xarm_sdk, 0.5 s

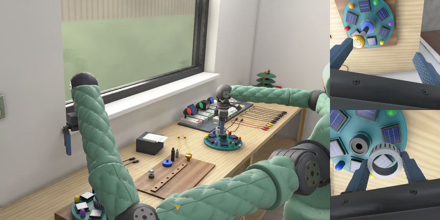R 799 -182 106, 0 0 -100, -77 64 0, 56. L 546 715 309, 0 0 -100, 0 100 0, 110. Base. Camera -465 1154 804, 76 -57 -31, -59 -81 4
right.set_servo_cartesian([798.9, -182.4, 106.1, 179.8, 0.2, -129.9])
right.set_gripper_position(433)
left.set_servo_cartesian([545.5, 714.9, 309.5, -180.0, -0.1, -179.9])
left.set_gripper_position(850)
base.move(0.0, 0.0, 0.0)

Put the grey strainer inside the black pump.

right.set_servo_cartesian([822.7, -232.3, 86.8, 180.1, 0.2, -129.9])
right.set_gripper_position(388)
left.set_servo_cartesian([545.6, 714.8, 309.7, -180.1, 0.0, -179.9])
